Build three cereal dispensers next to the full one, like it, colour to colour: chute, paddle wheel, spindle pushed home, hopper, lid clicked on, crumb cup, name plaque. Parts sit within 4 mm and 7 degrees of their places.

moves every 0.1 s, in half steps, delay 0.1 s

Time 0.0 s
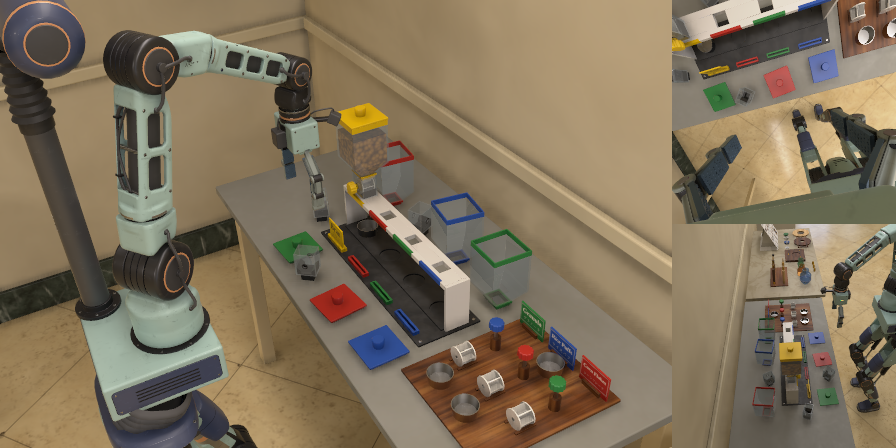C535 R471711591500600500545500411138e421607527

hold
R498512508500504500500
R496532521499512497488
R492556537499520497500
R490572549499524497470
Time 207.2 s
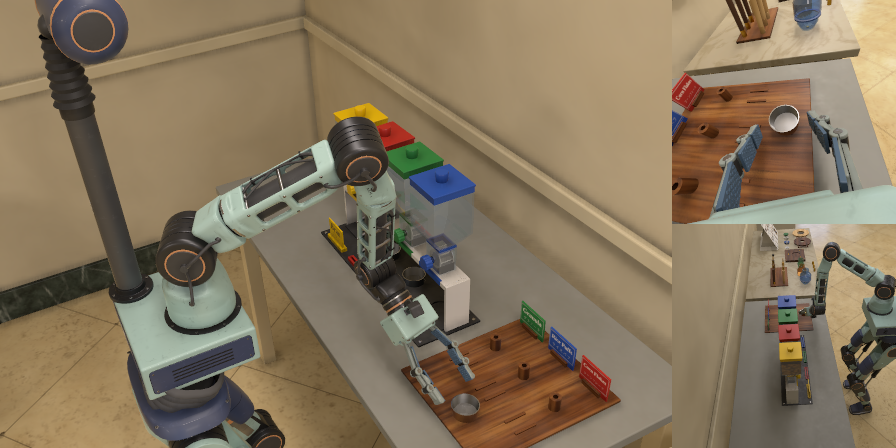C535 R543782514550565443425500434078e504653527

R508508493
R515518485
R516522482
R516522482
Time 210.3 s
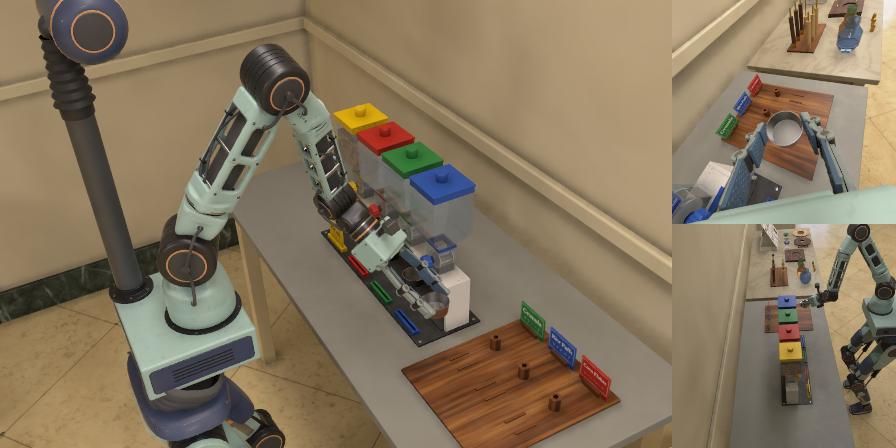C535 R535740540567565463452500412056e466616531

R475420568501482498500
R469422563500482500500
R467426564500480500500
R466432570500478500500
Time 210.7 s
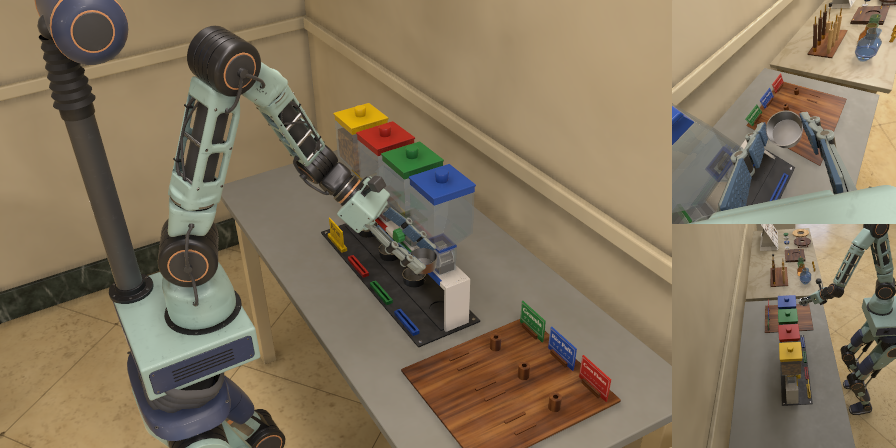C535 R529723555571565473465500407056e444608530

R465448576500472500500
R473474578500468500500
R485524560500474500500
R498574535500486500500e594518522
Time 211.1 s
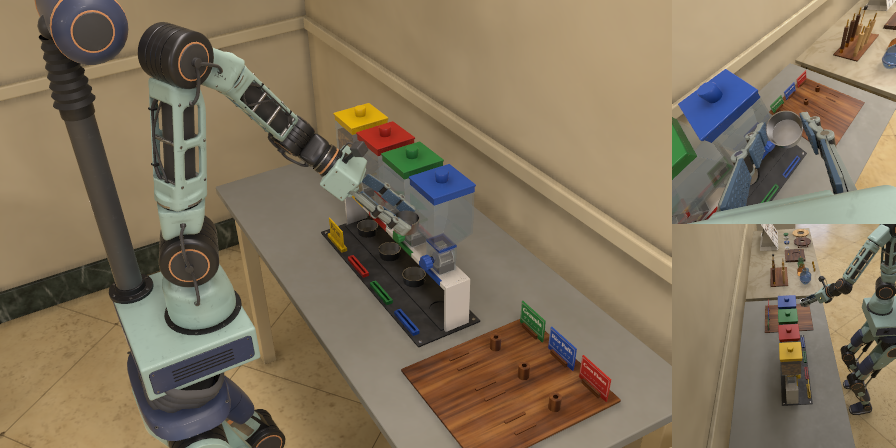C535 R522714571576564489485500401056e436606530

R504600518499494502500e630534532
R504606509500496500500e635550539
R503606506e626562544
R503604506502498501500e615572547
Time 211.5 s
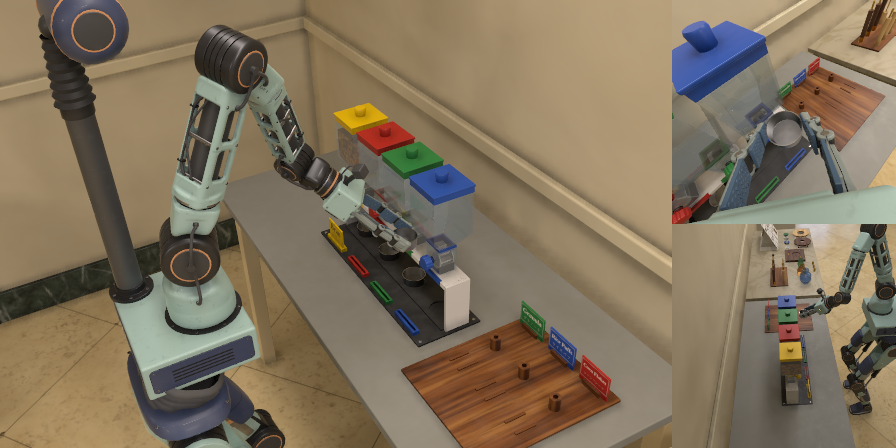C535 R523736575576564492490499401056e465617538

R503606506e608582548
R503606506500498500500e597592548
R504604505e581596547
R504600505500498500500e570596543
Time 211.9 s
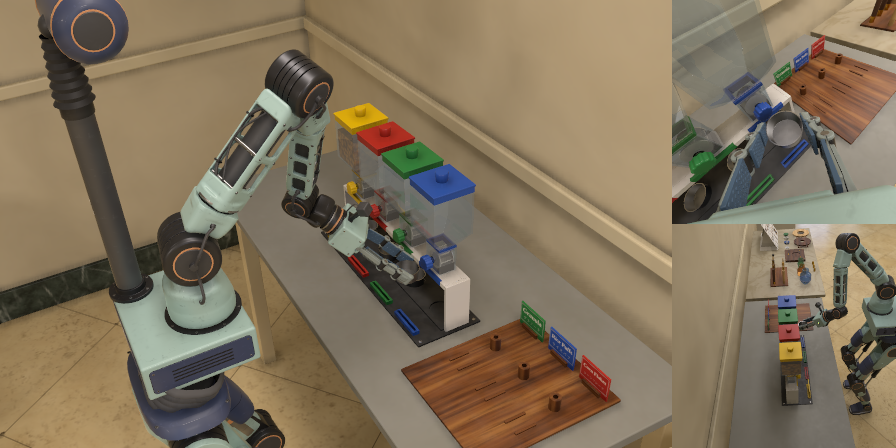C535 R524760576576565493491499400056e487637549

R503598506e559596538
R505590507
R510566507
R516542508
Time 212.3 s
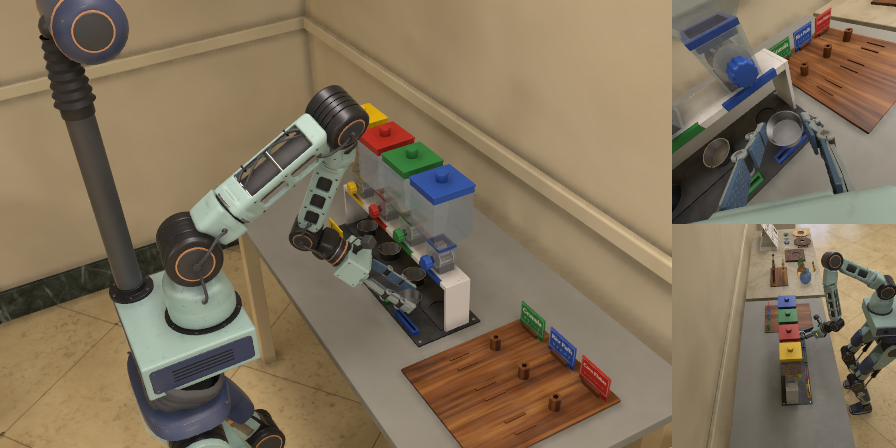C535 R525780578576564493491499400056e497656557

R512520506501498503500
hold
hold
hold
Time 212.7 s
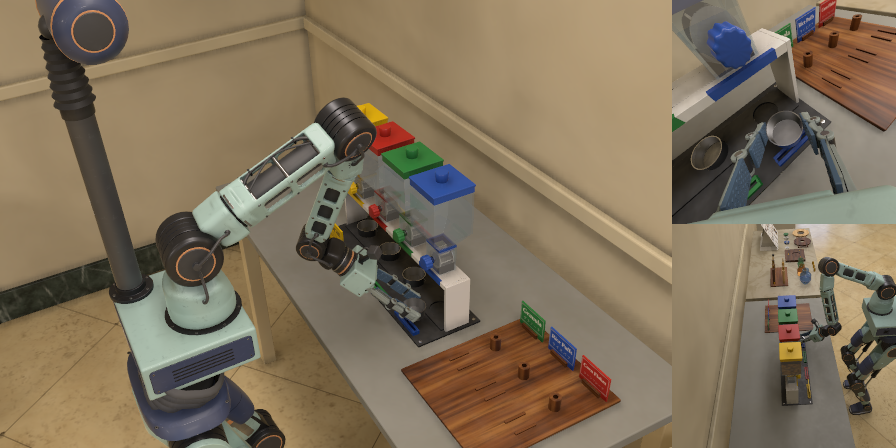C535 R527784579576565494492500400056e498658557

R516502508
R534504518501500498500
R544508523
R550508526e509512496
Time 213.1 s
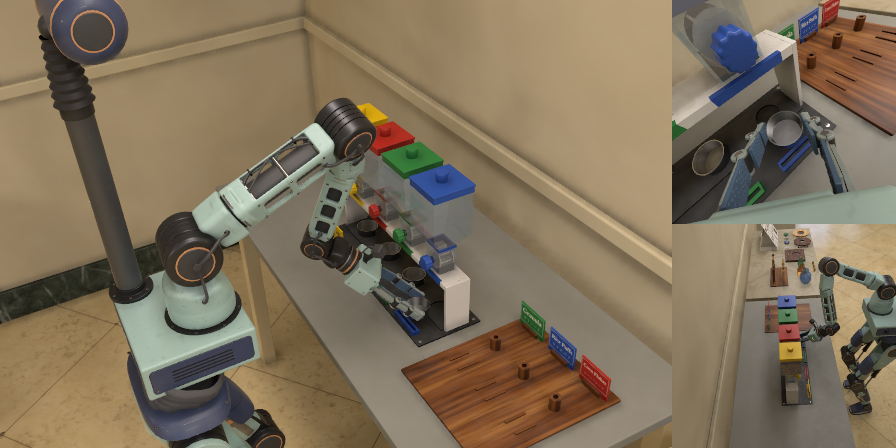C535 R532785581576565494492500400056e498659557

R548508525
R542506520
R530506516
R523504512
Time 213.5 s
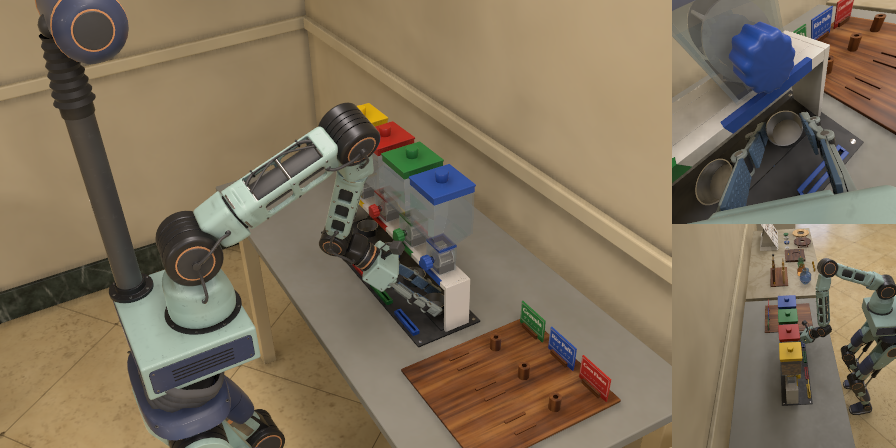C535 R542787586576565494492500400056e500661557

R511506506
R502508501
R498510499
R500510500
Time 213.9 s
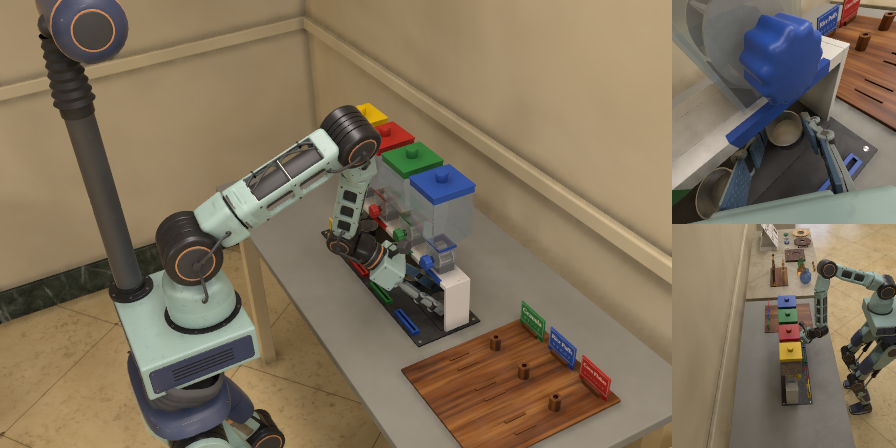C535 R544788587576565494492500400056e500663557

hold
hold
hold
R500500500500500500512
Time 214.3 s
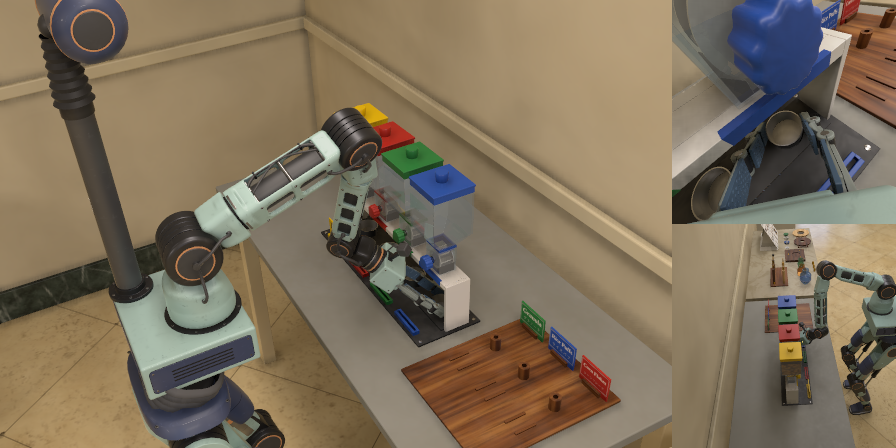C535 R544789587576565494492500400056e500663558

hold
hold
hold
Re491496513
